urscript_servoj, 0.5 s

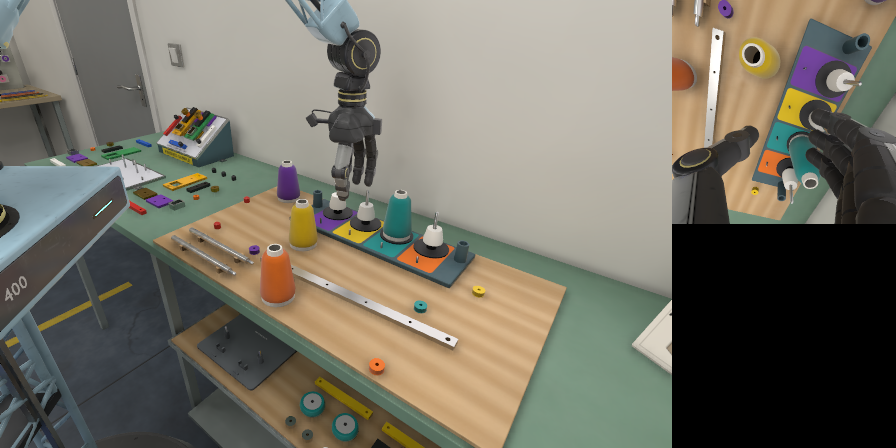R joints -49 36 -17 103 14 42 -42, 595 400 174, 1 0 -100, 39 92 1, 67, tips 0 -46 176, 30 44 178, 0 44 178, -30 44 178. Torso joints 592. Base. Camera 531 -416 526, 3 87 -49, 100 -3 2
servoj([-0.8633, 0.6333, -0.2920, 1.7945, 0.2492, 0.7355, -0.7339])
rq_move(142)
set_thumb([0.000, -0.046, 0.176])
set_index([0.030, 0.044, 0.178])
set_middle([0.000, 0.044, 0.178])
set_ring([-0.030, 0.044, 0.178])
set_torso([0.592])
set_base([0.000, 0.000, 0.0000])

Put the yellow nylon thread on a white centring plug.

servoj([-0.9743, 0.5398, -0.2836, 2.0207, 0.2461, 0.6112, -0.7373])
rq_move(143)
set_index([0.030, 0.044, 0.179])
set_ring([-0.030, 0.044, 0.179])
set_base([0.000, 0.000, -0.0002])
